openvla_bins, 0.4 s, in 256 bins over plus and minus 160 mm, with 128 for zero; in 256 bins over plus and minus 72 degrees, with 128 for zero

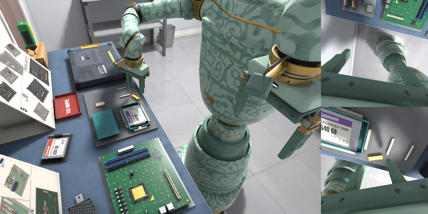R -103 -78 853, -3 73 68, -81 -42 42, 53. L 188 38 383, -2 73 68, -40 -63 67, 110. Base. Camera 588, 2 -73 -68

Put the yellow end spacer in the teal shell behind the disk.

129 125 131 127 134 134 124 128 128 128 128 128 128 255 128 128 128
